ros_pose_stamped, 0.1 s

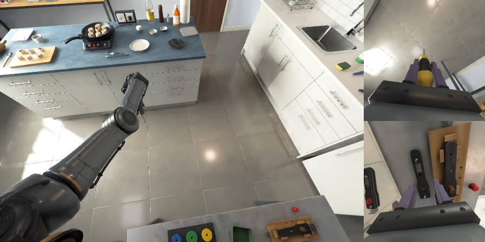R 316 -594 79, 1 -2 -100, 80 60 0, 46. L 541 513 193, -2 -2 -100, -30 -95 2, 30. Base. Camera 218 31 962, 44 24 -87, 48 -88 0
right_pose: {position: {x: 0.3156, y: -0.5940, z: 0.0785}, orientation: {x: 0.446, y: 0.895, z: -0.007, w: 0.010}}
right_gripper: {position: 0.0456}
left_pose: {position: {x: 0.5409, y: 0.5129, z: 0.1925}, orientation: {x: 0.989, y: -0.150, z: -0.007, w: 0.011}}
left_gripper: {position: 0.0298}
base: {forward: 0.0000, left: 0.0000, turn_left: 0.000}

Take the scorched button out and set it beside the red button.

right_pose: {position: {x: 0.3643, y: -0.5896, z: 0.0865}, orientation: {x: 0.442, y: 0.896, z: -0.021, w: 0.037}}
right_gripper: {position: 0.0416}
left_pose: {position: {x: 0.5417, y: 0.5131, z: 0.1935}, orientation: {x: 0.989, y: -0.150, z: -0.007, w: 0.011}}
left_gripper: {position: 0.0002}
